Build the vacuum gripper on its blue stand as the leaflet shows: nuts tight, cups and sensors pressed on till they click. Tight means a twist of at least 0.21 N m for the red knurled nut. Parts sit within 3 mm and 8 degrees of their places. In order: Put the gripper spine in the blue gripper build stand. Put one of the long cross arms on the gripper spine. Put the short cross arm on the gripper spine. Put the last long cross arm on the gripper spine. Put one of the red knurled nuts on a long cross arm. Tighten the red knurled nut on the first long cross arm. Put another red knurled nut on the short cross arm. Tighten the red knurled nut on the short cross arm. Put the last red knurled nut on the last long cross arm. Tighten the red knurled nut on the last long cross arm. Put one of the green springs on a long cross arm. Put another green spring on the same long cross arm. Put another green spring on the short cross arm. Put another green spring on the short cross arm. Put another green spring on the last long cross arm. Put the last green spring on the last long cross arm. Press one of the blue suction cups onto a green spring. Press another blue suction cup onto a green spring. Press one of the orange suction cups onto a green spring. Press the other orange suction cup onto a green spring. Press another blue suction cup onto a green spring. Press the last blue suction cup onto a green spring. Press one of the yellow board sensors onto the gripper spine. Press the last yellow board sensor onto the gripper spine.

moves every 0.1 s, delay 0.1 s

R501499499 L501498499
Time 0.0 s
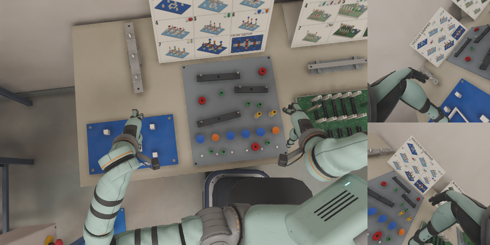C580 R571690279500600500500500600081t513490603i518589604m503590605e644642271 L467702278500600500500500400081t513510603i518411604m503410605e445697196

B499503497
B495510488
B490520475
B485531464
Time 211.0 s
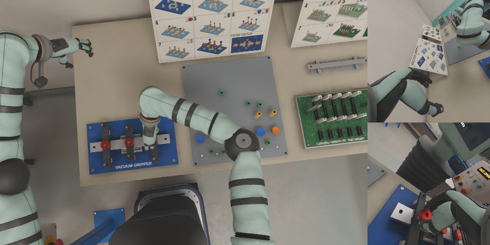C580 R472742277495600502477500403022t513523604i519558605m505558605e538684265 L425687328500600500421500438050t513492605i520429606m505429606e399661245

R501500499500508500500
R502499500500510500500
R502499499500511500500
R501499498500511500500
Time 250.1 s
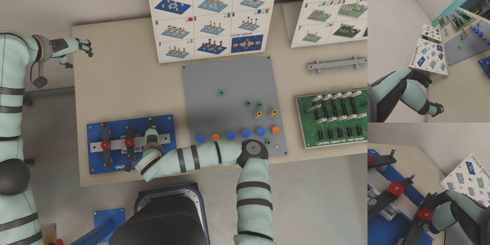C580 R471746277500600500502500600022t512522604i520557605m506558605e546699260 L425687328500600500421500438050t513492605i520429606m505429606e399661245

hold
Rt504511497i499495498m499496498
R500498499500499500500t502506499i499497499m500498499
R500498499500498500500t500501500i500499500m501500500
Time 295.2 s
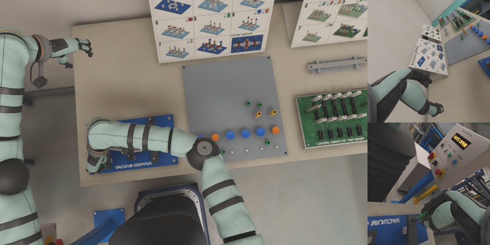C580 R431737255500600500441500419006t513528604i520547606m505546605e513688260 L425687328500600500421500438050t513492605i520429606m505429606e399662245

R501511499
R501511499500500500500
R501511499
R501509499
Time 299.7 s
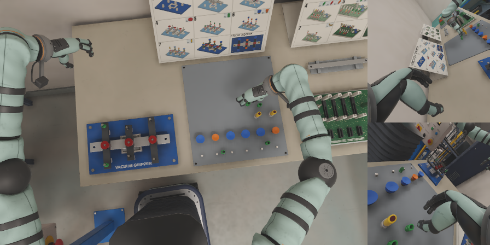C580 R558743311499600500401499483025t513521605i520558605m505558605e585686247 L426687328500600500421500438050t513492605i520429606m505429606e399662245

R500509499
R499502498500500499500
hold
hold
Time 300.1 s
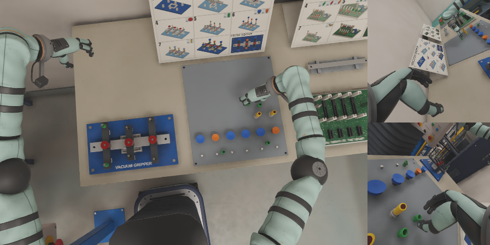C580 R560749312500600500401500485025t513521605i520558605m505558605e583690248 L426687328500600500421500438050t513492605i520429606m505429606e399662245

hold
hold
R497505499
R496512499
R497514499
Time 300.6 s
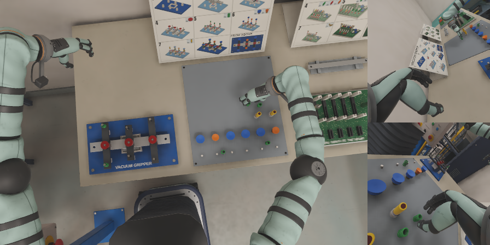C580 R560750312500600500401500485025t513521605i520558605m505558605e582691248 L426687328500600500421500438050t513492605i520429606m505429606e399662245

R498513499
R499507499
hold
hold
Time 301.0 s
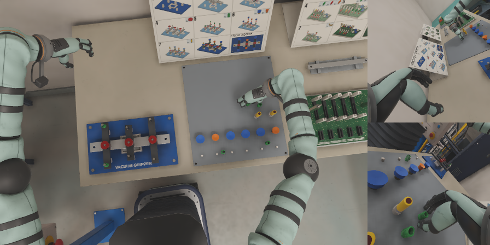C580 R560756313500600499401500485025t513521605i520558605m505558605e579694249 L426687328500600500421500438050t513492605i520429606m505429606e399662245

hold
R499498498
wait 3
Rt500506500i500495500m500495500
R499497497
Ri500495500m500495500
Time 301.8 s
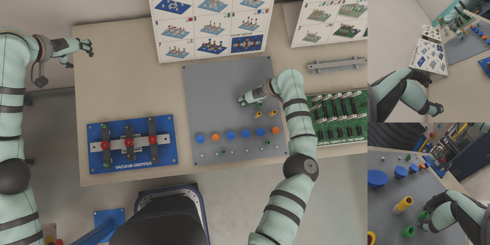C580 R560756313500600500401500485020t513523605i520556605m505556606e579694249 L426687328500600500421500438050t513492605i520429606m505429606e399662245

R499498498t500505500i500495500m500494500
Rt500504500i500495500m500495500
Rt500504500i500495500m500495500
Rt500502499i500498499m500498499
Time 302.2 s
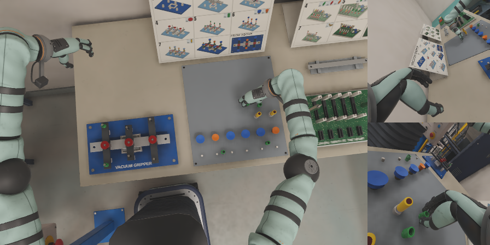C580 R559756312500600500401500485009t513528605i520551606m505549606e579694249 L426687328500600500421500438050t513492605i520429606m505429606e399662245

Rt500507497i499497498m500498498
Rt501508497m500498498
Rt501508498i499497499m500497499
Ri499496499
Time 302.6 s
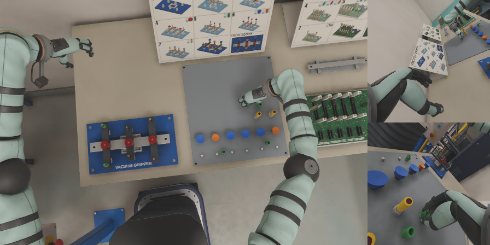C580 R559756312500600500401500485006t513530604i520550605m505548605e579694249 L426687328500600500421500438050t513492605i520429606m505429606e399662245

hold
hold
R499488498
R499477498
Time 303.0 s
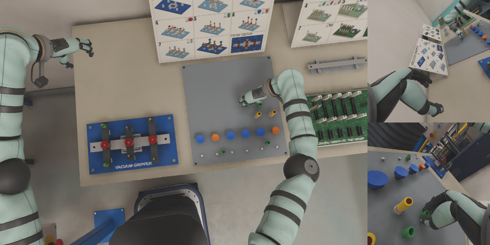C580 R560754313500600500401500485006t513530604i520550605m505548605e580693249 L426687328500600500421500438050t513492605i520429606m505429606e399662245

R496466498
R491459497500498500500
R475467493500495500500
R460480489500492500500t500508497i499495499m500496498
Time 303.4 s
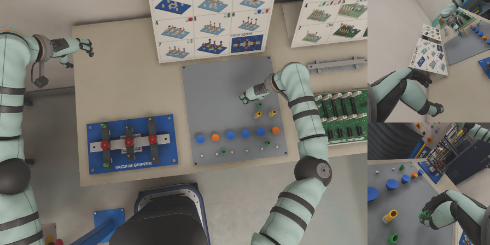C580 R554740311501600500402501481006t513530604i520550605m505548605e585687247 L426687328500600500421500438050t513492605i520429606m505429606e399662245

R453488487500490501500t501509497i499494499
R450492487500490501500i499494498e488499511
R450494488499490500500
R451494487499490500500
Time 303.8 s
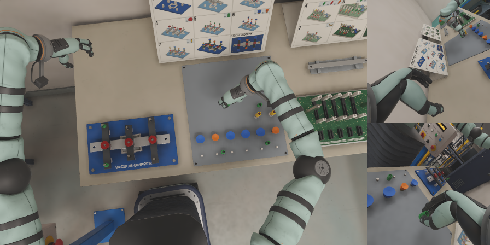C580 R533736307501600500406501466006t513530604i520550605m506548605e581686250 L426687328500600500421500438050t513492605i520429606m505429606e399662245

R450494487500490501500
R451493487500490501500
R451493487500490501500
R451493487500491501500
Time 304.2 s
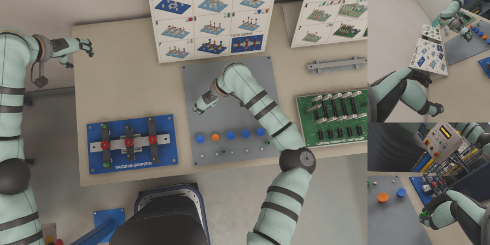C580 R511734301500600500412500452006t513530604i520550605m506548605e572687256 L426687328500600500421500438050t513492605i520429606m505429606e399662245

R451493487500490500500
R452494488500490500500
R452494488500490500500
R451494487500491501500
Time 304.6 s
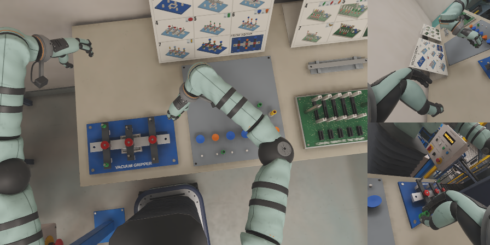C580 R492732297501600500420500441006t513530604i520550605m506548605e561688260 L426687328500600500421500438050t513492605i520429606m505429606e399662245

R451496487501491501500
R452497488501490500500
R452497487500490500500
R453498487500490501500
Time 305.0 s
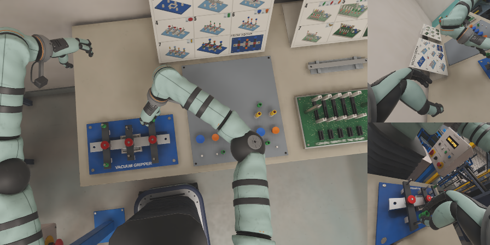C580 R467731291501600499431500428006t513531604i520550605m506548605e537687264 L425687328500600500421500438050t513492605i520429606m505429606e399662245

R455499488501491501500
R460500489501492500500
R473504492501495500500
R486508495501497501500
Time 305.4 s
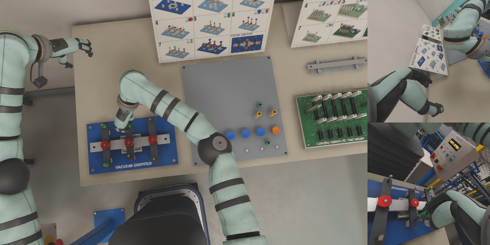C580 R451732287501600499440500420006t513531604i520550605m506548605e520686263 L425687328500600500421500438050t513492605i520429606m505429606e399662245

R495505497
hold
hold
hold
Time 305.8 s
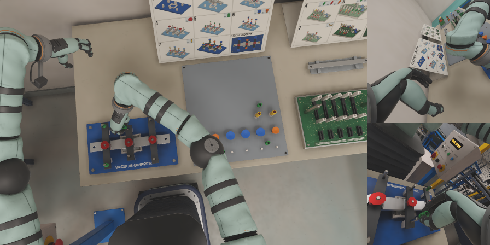C580 R448734287500600500441500419006t513531604i520550605m506548605e515686261 L425687328500600500421500438050t513492605i520429606m505429606e399662245

hold
hold
R502499499
R503499499
R503498499
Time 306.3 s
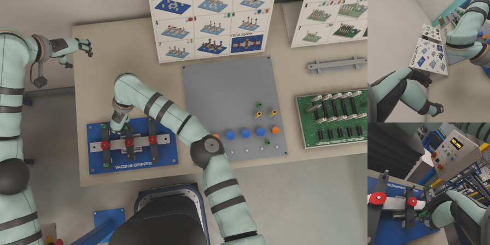C580 R448734287500600500441500419006t513531604i520550605m506548605e515686261 L425687328500600500421500438050t513492605i520429606m505429606e399662245

hold
hold
R502501500
R502503500
R501504499
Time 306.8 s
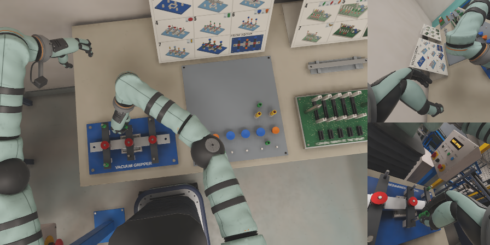C580 R449735287500600500441500419006t513531604i520550605m506548605e515687261 L425687328500600500421500438050t513492605i520429606m505429606e399662245

R501506499
R502508498
R502510498
R501511499
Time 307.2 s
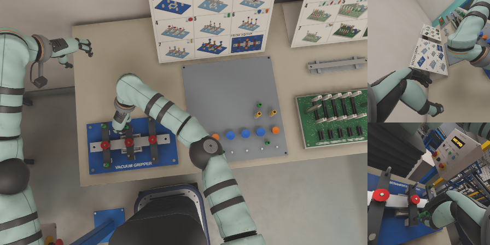C580 R449739287500600500441500419006t513531604i520550605m506548605e514689260 L425687328500600500421500438050t513492605i520429606m505429606e399662245

R501511499
R501509498
R501506498
hold
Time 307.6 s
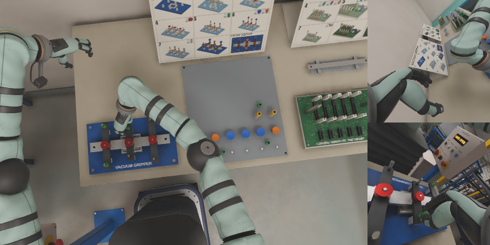C580 R449744288500600500441500419006t513530604i520550605m506548605e513691259 L425687328500600500421500438050t513492605i520429606m505429606e399662245

R502499499
hold
R501499498
Rt500507498i500496499m500497499
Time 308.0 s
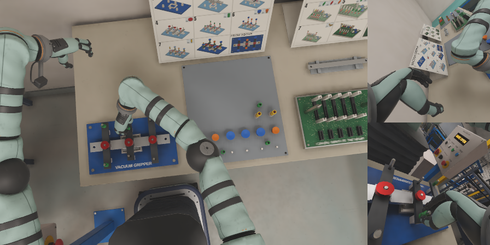C580 R449745288500600500441500419006t513531604i520550605m506548605e512691259 L425687328500600500421500438050t513492605i520429606m505429606e399662245

R501498498t500502500i500499500m500499500
R501497499t500499500i500501500m500501500
R502497499t500499500i499501500m500501500
R502495498t500498500i499502500m500502500
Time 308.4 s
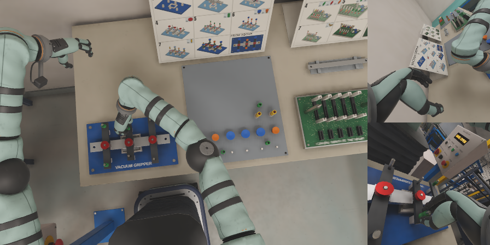C580 R449744288500600500441500419008t513529605i520551605m506549605e512691259 L425687328500600500421500438050t513492605i520429606m505429606e399662245

R502487498t500498500i500502500m500503500e502491504
R504478499500501500500t500495500i500506500m500507500
R516475501500503500500t500494500i500506500m500508500
R531476504500505500500t500494500
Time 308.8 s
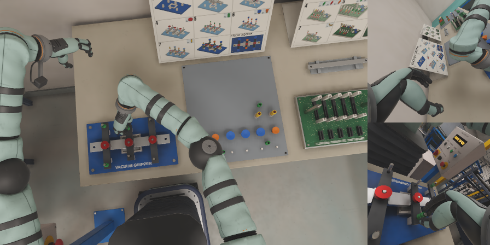C580 R450738288500600500440500420017t513525605i520555605m506554605e519687262 L425687328500600500421500438050t513492605i520429606m505429606e399662245

R543485507499507500500
R550494508499509500500
R553498509499510500500
R553499509499510500500
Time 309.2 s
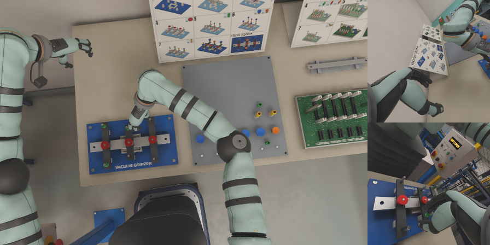C580 R469733292500600501431501428025t513521604i520558606m506558605e542688264 L425687328500600500421500438050t513492605i520429606m505429606e399662245

R553500509499509500500
R553502509500509500500
R552503509500510500500
R552503509499510499500
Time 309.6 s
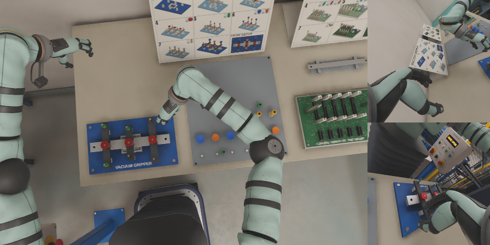C580 R493734296500600501421500439025t513521604i520558606m506558605e562689259 L425687328500600500421500438050t513492605i520429606m505429606e399662245

R551503509499509499500e530495489
R551503509500509500500
R551503509500509500500
R551503509500509499500
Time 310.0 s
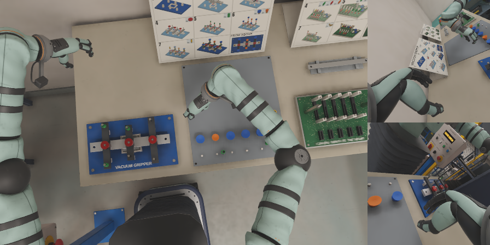C580 R516736301500600500413500451025t513521604i520558606m506558605e576688253 L426687328500600500421500438050t513492605i520429606m505429606e399662245

R551504509500509499500
R550503509500510500500
R550503508500510499500
R550503508500509499500
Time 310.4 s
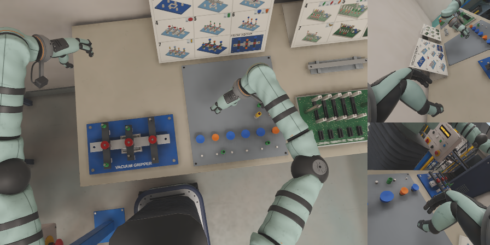C580 R536738305500600500407500463025t513521604i520558606m506558605e583687249 L426687328500600500421500438050t513492605i520429606m505429606e399662245

R550503509500509499500
R550504509500509500500
R546508508501509499500
R539512507501508499500
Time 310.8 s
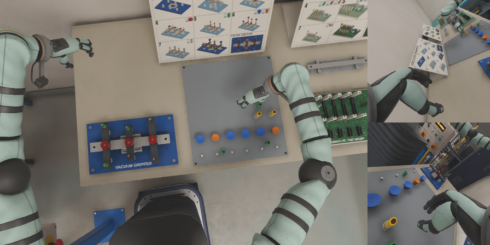C580 R559740309499600499403499477025t513521604i520558606m506558605e587687246 L426687328500600500421500438050t513492605i520429606m505429606e399662245

R524516504
R509517500500502499500
R501510499
hold
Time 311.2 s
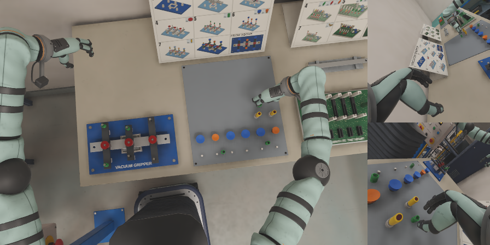C580 R572748311499600500401499485025t513521604i520558606m506558605e583690248 L426687328500600500421500438050t513492605i520429606m505429606e399662245

hold
hold
hold
hold
R497498498
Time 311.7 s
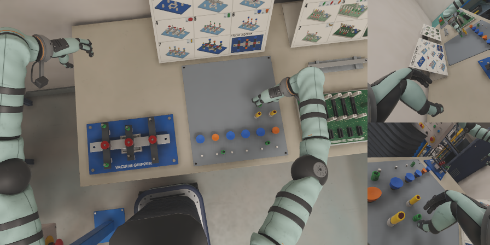C580 R572748311500600500401500485025t513521604i520558606m506558605e583690248 L426687328500600500421500438050t513492605i520429606m505429606e399662245

R496497498
hold
hold
R498506498
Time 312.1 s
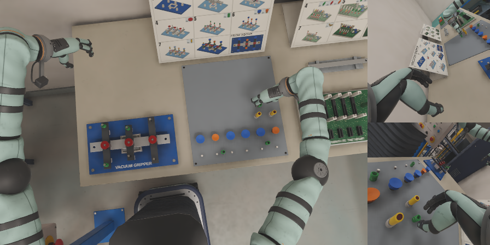C580 R571748311500600500401500485025t513521604i520558606m506558605e583690248 L426687328500600500421500438050t513492605i520429606m505429606e399662245

R497513498
R497515499
R498513498
R499507498
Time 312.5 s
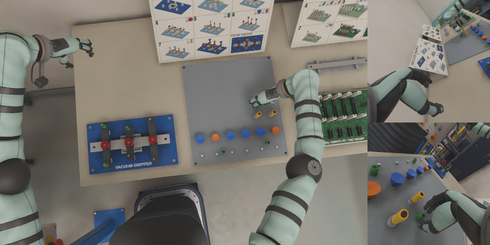C580 R570755311500600500401500485025t513521604i520558606m506558605e580693249 L426687328500600500421500438050t513492605i520429606m505429606e399662245

hold
hold
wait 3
Rt500506500i500494500m500495500
hold
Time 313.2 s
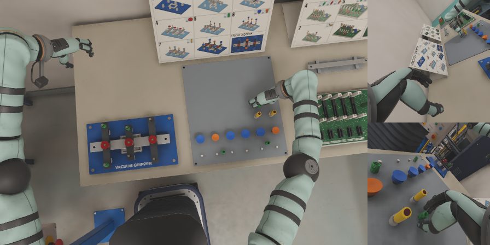C580 R570756311500600500401500485025t513521604i520558606m506558605e579693249 L426687328500600500421500438050t513492605i520429606m505429606e399662245

Ri500494500m500495500
Rt500505500i500494500m500495500
Rt500504500i500494500m500495500
Rt500504500m500494500
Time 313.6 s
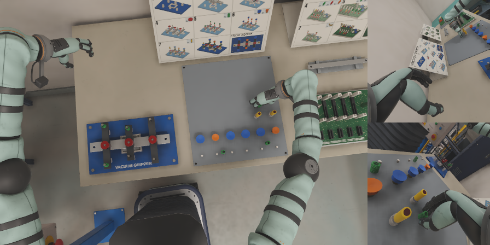C580 R570756311500600500401500485012t513527605i520551606m506552605e579693249 L426687328500600500421500438050t513492605i520429606m505429606e399662245

Rt500502499i500498499m500499499
Rt501506498i499496498m500499499
Rt501510496i499494497m499498498
Rt501510497
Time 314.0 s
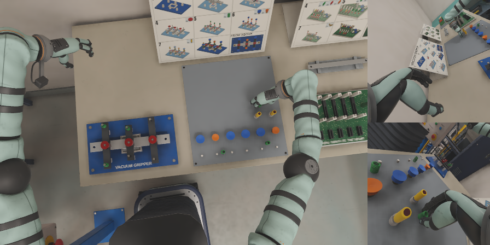C580 R570756311500600500401500485007t513529604i520549606m506548605e579693249 L426687328500600500421500438050t513492605i520429606m505429606e399662245

Rt502510497i499493498m500497499
Ri498492498
Rt503508498
Ri498491497
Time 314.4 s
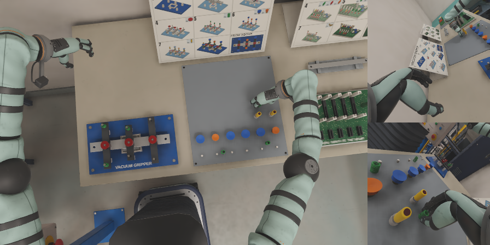C580 R570756311500600500401500485005t512531604i521550606m505547604e579693249 L426687328500600500421500438050t513492605i520429606m505429606e399662245

hold
R499492498
R499483498
R497472497
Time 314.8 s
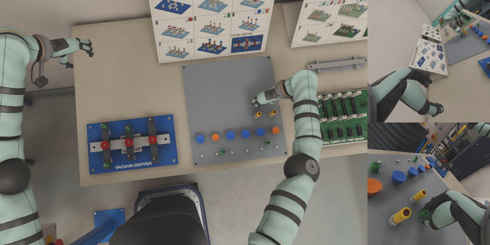C580 R570755312500600500401500485005t512530604i520550606m505546604e580693249 L426687328500600500421500438050t513492605i520429606m505429606e399662245

R493460495500499500500
R482462491500496500500
R467476484500494501500
R456487480500492501500
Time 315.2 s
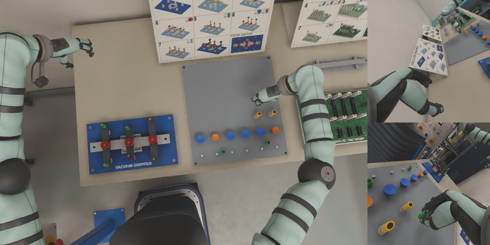C580 R567741310501600500402501482005t512530604i520550606m505546604e587687245 L426687328500600500421500438050t513492605i520429606m505429606e399662245

R452492479500491501500
R451494479499491501500
R451495479499491501500
R452495479500491501500
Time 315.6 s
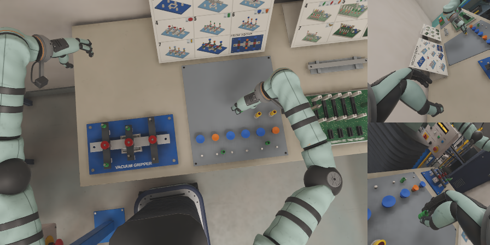C580 R547737301501600500405501470005t512530604i520550606m505546604e590687242 L426687328500600500421500438050t513492605i520429606m505429606e399662245

R451494479500491501500
R452494479499491501500
R451495479499491501500t503509497i498491497
R452495480500491500500
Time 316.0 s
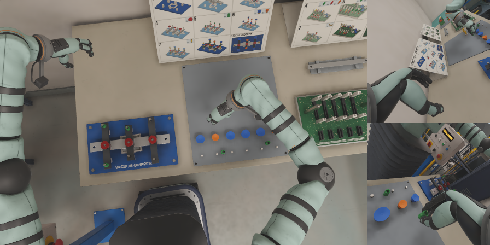C580 R523735292500600500411500455005t512530604i520550606m505546604e584690247 L426687328500600500421500438050t513492605i520429606m505429606e399662245

R452494480500491500500
R452494479500491501500
R453494479500491501500
R453494479500491500500
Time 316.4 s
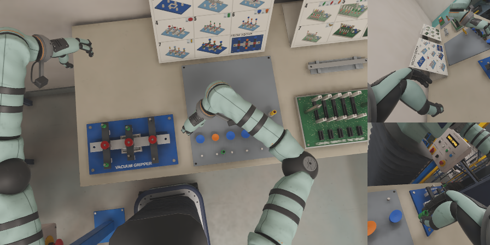C580 R501733283500600500418501443005t513530604i520550606m505546604e573692254 L426687328500600500421500438050t513492605i520429606m505429606e399662245

R453495479500491500500
R453495480500491501500
R453496480500491501500
R454497479500492500500
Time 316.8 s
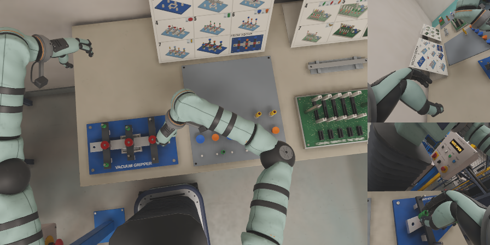C580 R480732274500600500427500432005t513530604i520550606m505546604e557693260 L425687328500600500421500438050t513492605i520429606m505429606e399662245

R454497479500492501500
R455498480500491501500
R457499481500492500500
R465502484501494501500
